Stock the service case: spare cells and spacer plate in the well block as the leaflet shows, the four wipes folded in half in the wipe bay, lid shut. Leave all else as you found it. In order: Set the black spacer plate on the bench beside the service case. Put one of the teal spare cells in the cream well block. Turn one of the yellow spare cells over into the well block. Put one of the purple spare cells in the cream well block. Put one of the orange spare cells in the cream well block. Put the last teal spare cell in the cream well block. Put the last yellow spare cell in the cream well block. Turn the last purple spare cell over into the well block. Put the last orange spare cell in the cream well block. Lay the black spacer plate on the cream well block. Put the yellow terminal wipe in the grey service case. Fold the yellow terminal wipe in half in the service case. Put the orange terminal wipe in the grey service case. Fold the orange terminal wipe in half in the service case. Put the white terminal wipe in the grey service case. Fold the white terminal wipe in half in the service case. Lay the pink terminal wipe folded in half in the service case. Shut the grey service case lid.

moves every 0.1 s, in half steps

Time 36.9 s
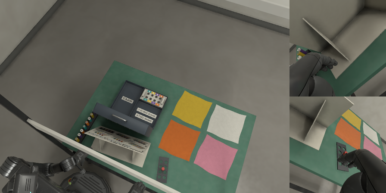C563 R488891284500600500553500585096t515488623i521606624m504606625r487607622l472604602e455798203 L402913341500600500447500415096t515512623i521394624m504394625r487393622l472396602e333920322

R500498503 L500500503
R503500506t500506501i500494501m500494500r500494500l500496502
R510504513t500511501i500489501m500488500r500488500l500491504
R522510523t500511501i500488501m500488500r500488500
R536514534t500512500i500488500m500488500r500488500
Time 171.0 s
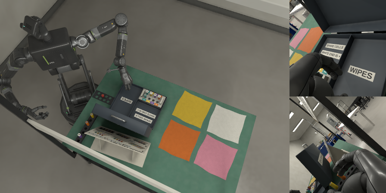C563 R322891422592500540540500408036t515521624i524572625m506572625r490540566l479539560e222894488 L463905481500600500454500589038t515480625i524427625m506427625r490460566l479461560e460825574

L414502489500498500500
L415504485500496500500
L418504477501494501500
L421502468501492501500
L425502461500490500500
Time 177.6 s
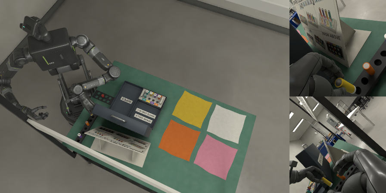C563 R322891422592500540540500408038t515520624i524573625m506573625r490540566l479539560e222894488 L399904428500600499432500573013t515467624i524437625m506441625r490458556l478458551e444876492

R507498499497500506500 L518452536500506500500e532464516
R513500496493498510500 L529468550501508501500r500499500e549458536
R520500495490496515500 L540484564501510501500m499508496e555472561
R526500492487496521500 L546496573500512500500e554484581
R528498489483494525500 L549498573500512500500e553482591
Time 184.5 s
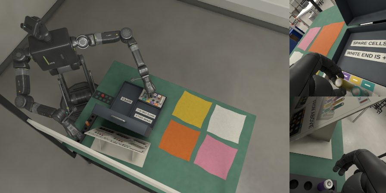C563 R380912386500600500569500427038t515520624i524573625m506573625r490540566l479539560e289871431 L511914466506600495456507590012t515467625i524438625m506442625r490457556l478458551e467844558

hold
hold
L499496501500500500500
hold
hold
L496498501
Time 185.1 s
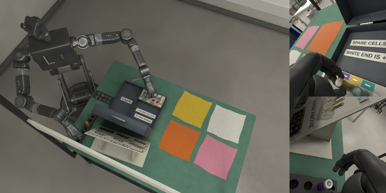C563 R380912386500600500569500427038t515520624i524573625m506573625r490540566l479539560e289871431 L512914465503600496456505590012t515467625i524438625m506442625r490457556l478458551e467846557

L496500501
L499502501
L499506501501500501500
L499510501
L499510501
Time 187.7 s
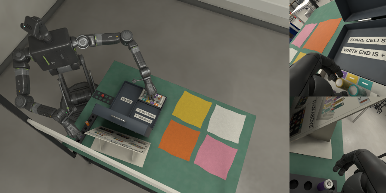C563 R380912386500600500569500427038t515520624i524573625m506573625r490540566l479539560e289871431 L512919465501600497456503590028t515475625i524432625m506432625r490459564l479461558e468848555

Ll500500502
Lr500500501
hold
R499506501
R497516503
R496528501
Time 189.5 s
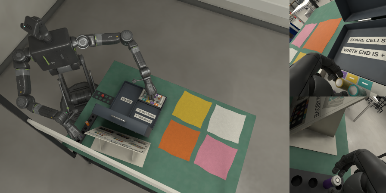C563 R380921386500600500569500427028t515526624i524568625m506569625r490540566l479539560e290875432 L512919465501600497456503590028t515475625i524432625m507432625r490460566l478461560e468848555

Rt500504500i500495500m500496500
Rt500504500i500495500m500496500
Rt500504500i500495500m500496500
Rt500504500i500495500m500496500
Rt500502500i500494500m500496500
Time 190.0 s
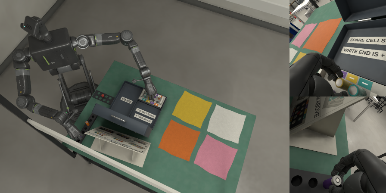C563 R380921386500600500569500427017t515530625i524561626m506563625r490540566l479539560e290875432 L512919465501600497456503590028t515475625i524432625m507432625r490460566l478461560e468848555

Rt500499500i500500499m500496501
Rt500502499i499498499m500501500
Rt501509498i499496499m500499499l500500499
Rt501514496i499493498m500497497r500500497l500500497
Rt501512497l501500497
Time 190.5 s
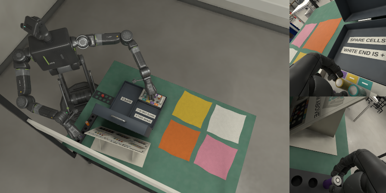C563 R380921386500600500569500427014t515532624i524560626m506562625r490540565l479539559e290875432 L512919465501600497456503590028t515475625i524432625m507432625r490460566l478461560e468848555

Rm500495498r500500497
Rr500500497l501501497
hold
Rm499496499r500500497
Rr500500497l500500498
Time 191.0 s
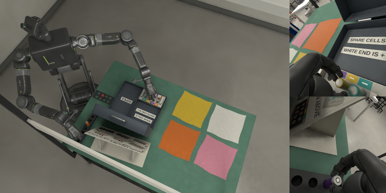C563 R380921386500600500569500427014t515532624i524559625m506561625r490540560l479540555e290875432 L512919465501600497456503590028t515475625i524432625m507432625r490460566l478461560e468848555

hold
Rr500501497l500500498
Le499512501
hold
Rt502510497r499501499l500501499 Le497518503
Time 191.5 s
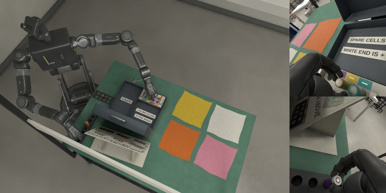C563 R380921386500600500569500427013t515532624i524559625m506561625r490541557l479540552e290875432 L512919465500600497456503590028t515475625i524432625m507432625r490460566l478461560e467849555

hold
Le497520503
Rr500502499l500501499 Le494526506
Le496528501
Le494532500
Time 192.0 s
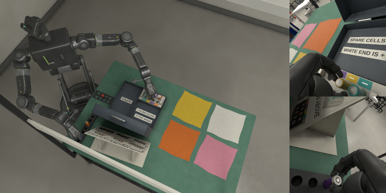C563 R380921386500600500569500427013t515532624i524560625m506561625r490543556l478541551e290875432 L512919465500600497456503590028t515475625i524432625m507432625r490460566l478461560e466855556

Le493536501
Le490540501
Le487546498
Le484550496
R499496501 L497496500t500503499i500496500m500496500e487544493
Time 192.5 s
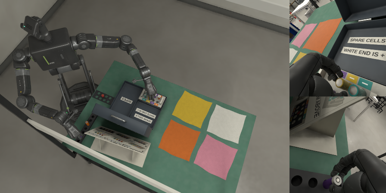C563 R380921386500600500569500427013t515532624i524560625m506561625r490543556l478542551e290875433 L512919465500600497456503590028t515475625i524432625m507432625r490460566l478461560e463866556

R499492501 L497490500t500505499i500495500m500495500e493522496
R499484501 L496478501
R497472503 L494464503t500503500
R496462504 L487458507499500501500
R496448504 L476452512497500506500
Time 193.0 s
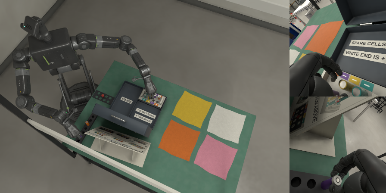C563 R380916386500600500569500427013t515532624i524560625m506561625r490543556l478542551e289873432 L511913466500600496456503590037t515480624i524427625m507427625r490460566l478461560e463866558

R494436508t502512497i498492498m500495498 L460454519497500508500
R491432517503500497500t502514496e490470487 L443460525494500511500e488498542
R493434527506500494500i498491497m500494497e486474489 L433464529491500514500
R495442541509502489500t502514496 L429466533493500515500
R498454552511504483500 L429468533493500515500
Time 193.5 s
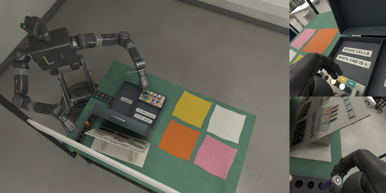C563 R379900391503600503568500427013t515532624i524559626m506561625r490543556l478542551e285867429 L498903471491599491455504589038t515480624i524427625m507427625r490460566l478461560e459868569

R499468559516504479500 L429470530493500518500
R499478557519504476500 L430474523491500520500
R498484549520502475500 L431478515488502523500
R497488540520502475500 L431482509488502525500
R497492531519504473500 L432484502488500528500
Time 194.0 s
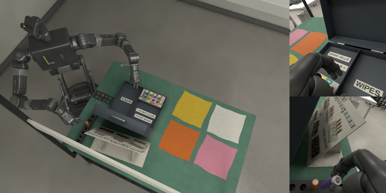C563 R380893406524595518565497424013t515532624i524559626m506560624r490543556l478542551e278874432 L478897477473595482455504589038t515480624i524427625m507427625r490460566l478461560e451879576

R497494525520504472500 L435486497486500528500
R496496524521504473500 L435486497484500530500
R496496524520504475500 L435486497486500531500
R497496525519504473500e473530521 L435488497487500530500e470528510
R496498524519504473500 L434488495486500528500e469528511
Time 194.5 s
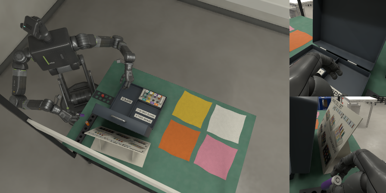C563 R381892414548581533561496421013t515532624i524559626m506560624r490543556l478542551e270883437 L460893477449581470454503589038t515480624i524427625m507427625r490460566l478461560e443887578

R494498525519504473500 L434490492486500528500
R496496527519504473500 L434492487486500528500
R497496525520504475500 L435492480486500528500
R498498524520504475500 L435494474484500530500
R498500524519504473500 L438498468484500530500
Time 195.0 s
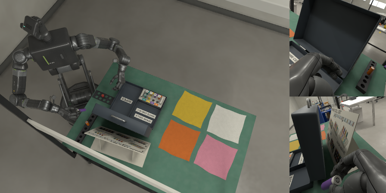C563 R381890422569558544556496418013t515532624i524559626m506560624r490543556l478542551e264893446 L439890472428557459453503588038t515480624i524427625m507427625r490460566l478461560e433897578

R497500525519502473500 L438500463486500528500
R497498525519502473500 L437498461487500530500
R497498525519504473500m500496498 L437498461486500528500
R498498527519504473500 L437500461486500528500
R498498527520504475500 L437500461486498528500
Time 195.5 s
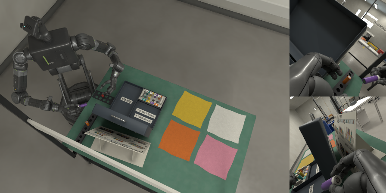C563 R381889430581530549553497415013t515532624i524559626m506561624r490543556l478542551e261902456 L422889461416529454452502588038t515480624i524427625m507427625r490460566l478461560e423907572

R498500527520504475500 L437500458486498528500
R500498525519504473500 L440500461487500527500
R498498521517504478500 L448500467488500523500
R500500517513502482500 L458500474490500518500
R500500511509502489500 L472500483493500513500
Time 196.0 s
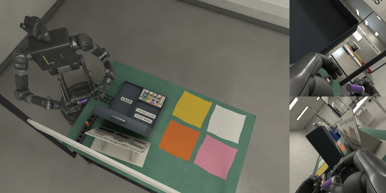C563 R381888436587506549549500413013t514532624i524559626m506561624r490543556l478542551e260909466 L408888452413505451451501587038t515480624i524427625m507427625r490460566l478461560e410915565

R500500506506500494500 L483500489497500508500
R500498503501500496500
hold
hold
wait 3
R500500497 L500500497
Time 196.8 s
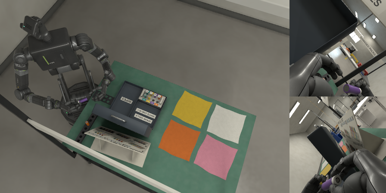C563 R381888437587500549549500413013t514532624i524559626m506561624r490543556l478542551e260910468 L405888451413499451451500587038t515480624i524427625m507427625r490460566l478461560e408916564

R501500496 L500502497
hold
hold
L494500494
L487500490499500501500
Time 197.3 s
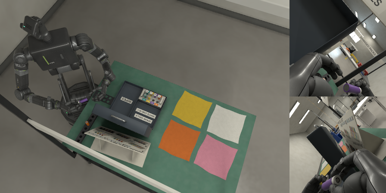C563 R382888437587500549549500413013t514532624i524559626m506561624r490543556l478542551e260910468 L404888450413499451451500587038t515480624i524427625m507427625r490460566l478461560e408916563

L478502486499500504500
L472504483497498506500
L469502480497498506500
Rt503515496i498490497m501496499 L469502480497500506500
L476502484
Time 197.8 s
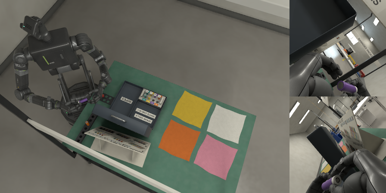C563 R381888437587500549549500413013t514532624i524559626m506561624r490543556l478542551e260910468 L397889446413494451451500587038t515480624i524427625m507427625r490460566l478461560e402918560

L482502490499500501500
L492500494499500501500
hold
L500500500
hold
Lt500497500i500502500m500503500
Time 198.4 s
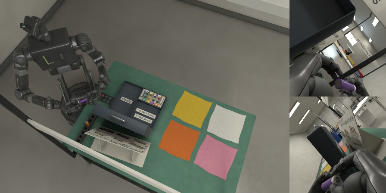C563 R381888437587500549549500413013t515532624i525559626m507561625r490543556l478542551e260910468 L395889444413492451451501587038t515480624i524427625m507427625r490460566l478461560e401919559

Lt500494500i500505500m500505500
Lm500505500
Rt504514495i497490496m499495498 Lt500496500i500505500m500505500
Lt500496500i500505500m500505500
Li500505500m500505500
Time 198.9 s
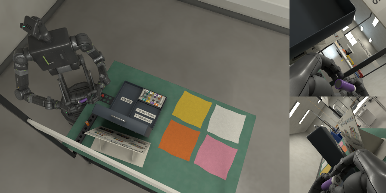C563 R381888437587500549549500413013t515532624i524560626m506561624r490543556l478542551e260910468 L395889444413492451451500587023t515473624i524434625m507435625r490460566l478461560e400919559

Lt500496500i500505500m500505500
Lt500496500i500505500m500505500
Lt500496500i500505500m500505500
Lt500501500i500505500m500506500
Lt500497499i500501499m500502499
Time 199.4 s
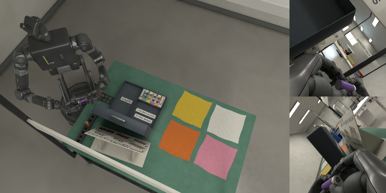C563 R381888437587500549549500413013t515532624i524560626m506561624r490543556l478542551e260910468 L395889444413492451451500587016t515472625i524440626m507441626r490460566l478461560e401919559

Lt501490498i499503499m499503498r500500498l501500498
Lt502483495i499504498m499504497r500500497
Li499506498m499506497l501500497
Lt501485496i499508498m500507497r500500497l501500497
Lt501487496r500500497
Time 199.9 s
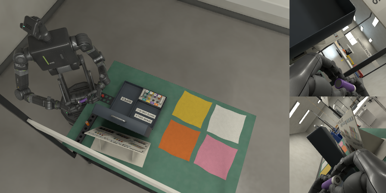C563 R381888437587500549549500413013t515532624i524560626m506561624r490543556l478542551e260910468 L395889444413492451451501587013t515468624i524440626m506441625r490460562l479461556e401919559

Lr500500497l501500497
Lt501486496i498508497r500500497
hold
Rt501511497i499492497m500497499 Lr500499497l500500498
Rt500504499i500497499m500499500
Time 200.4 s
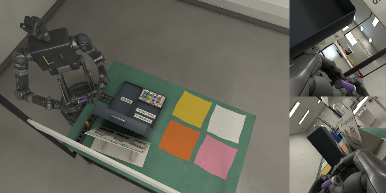C563 R381888437587500549549500413013t515532624i524560626m506561624r490543556l478542551e260910468 L395889444413492451451500587013t515469624i524440625m506441625r491460558l479461553e401919559

Rt500499500i500501500m500501500
Rt500499500m500501500 Lr499499498l500499499
Rt500498500i499502500m500502500
Rt501498500i499502500m500502500
Rt501494500i500507500m500506500r500499501l500499501
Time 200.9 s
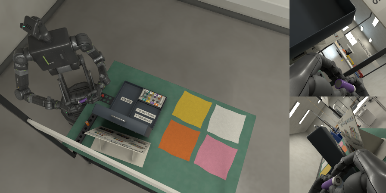C563 R381888437587500549549500413019t515529624i523562626m506564625r490543556l478542551e260910468 L395889444413492451451500587013t515469624i524440625m506441625r490459556l479460552e401919559

R500500500t500492500i500511500m500510500r500499502 Lt501486496r500498499l500499499
Rm500508501r500498506l500499504
Rr500499504l501499504
Ri500501500r500498507l501499506
Rr500499505
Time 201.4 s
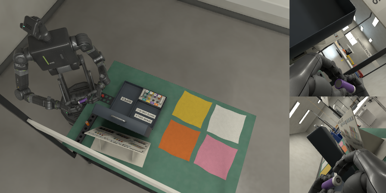C563 R381888437587500549549500413036t515522624i523572626m506573626r490541563l479540556e260910468 L395889444413492451451500587013t515469624i524440625m506441625r490457556l478459551e401919559

Rl500499504
Rr500500502l500500502
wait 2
R496498496 L506498503
R492498494 L514500506
R483498491 L525500514
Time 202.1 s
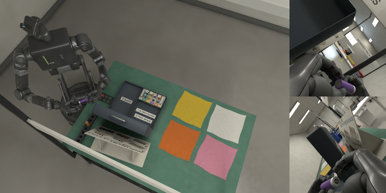C563 R381888436587500549549500413036t515521624i523572626m506573626r490540566l478539559e259909468 L396889445413493451451501587013t515469624i524440625m506441625r490457556l478459551e401919560

R475500486 L538502522503500497500
R466500483500500503500 L548500529504500490500e525490520
R462500481499500507500 L553498532506500486500
R455500480494502511500 L556496534509500480500
R451502481491502517500 L558496536512500475500
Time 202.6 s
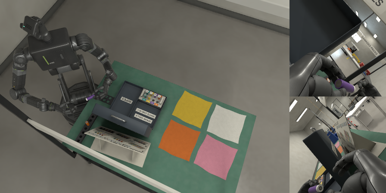C563 R371888432587505548548500412036t515521624i523572626m506573626r490540566l478539559e251905466 L409890453413504451451501587013t515469624i524440625m506441625r490457556l478459551e410915566

R448504484491502523500 L559494537514498472500
R446504483490502527500 L558494536514498472500
R445502484487502530500 L556494534513500470500
R445504484487504530500 L558496536514500469500
R445504484487504530500 L558494536514500469500
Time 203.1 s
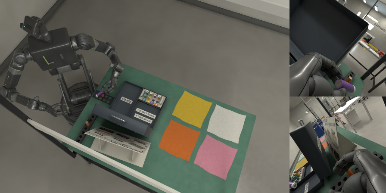C563 R356891427584532544545503411036t515521624i523572626m506573626r490540566l478539559e237894463 L426890464419535453451503587013t515469624i524440625m506441625r490457556l478459551e424905574

R445504484487502530500 L555494536514500472500
R445504484487502530500 L555496533514500472500
R445504484487502530500 L556496532514500469500
R446506485488502528500 L556498526513500470500t500486495m500506498l500499500
R448506490488504528500 L558500519513500470500
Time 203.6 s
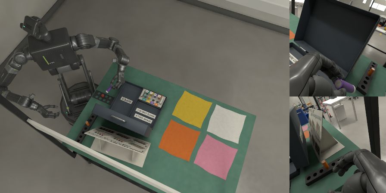C563 R340893423572559536542504409036t515521624i523572626m506573626r490540566l478539559e226883462 L442890473433562459452506587013t515469624i524440625m506441625r490457556l478459551e434895579

R449508491487504530500 L556502512516498470500
R449510491488502531500 L558502505516498470500
R451510495488502531500 L559504501513500470500
R451510495487504530500 L558504499513500470500
R452512497488504528500 L557504498514500469500
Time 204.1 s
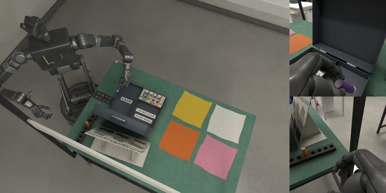C563 R327896422555579526538504408036t515521624i523572626m506573626r490540566l478539559e219873463 L457892476451581467453507588013t514468624i524440625m507441626r490457556l478458551e443886579

R452512497488502528500 L557504498514498469500
R452512497487502530500 L558506499514498469500
R453512495487502530500 L557506501513500470500
R453512495487504530500 L557506498514500472500t502486496
R452512497488504531500 L558506496514498472500
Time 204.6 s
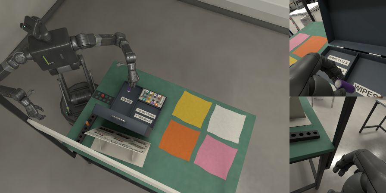C563 R312901420529595513533502406036t515521624i523572626m506573626r490540566l478539559e215867464 L476895476479596481455508589013t514468624i524440625m507440626r490457556l478458551e451877576

R452512497490502530500 L561506491513498473500
R453512495488502528500 L564506485510500476500
R458512497488502525500 L568504475509500480500
R466512497491502523500 L571506470507500485500
R475508497494502517500 L575504465506500486500e537434466
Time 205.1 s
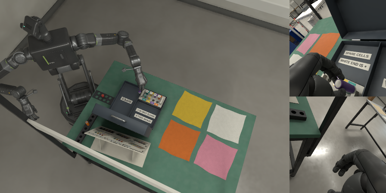C563 R299904419504600502531501405036t515521624i523572626m506573626r490540566l478539559e214863466 L495897472499600490456509590013t514468624i524440625m507441626r490457556l478458551e459867570

R484504498496502510500 L572504463504498487500
R492502497 L563502467503500492500
L548502475503500494500e524396465
R499500499 L543502481501500493500e520356455
L541500482501498493500e510370442
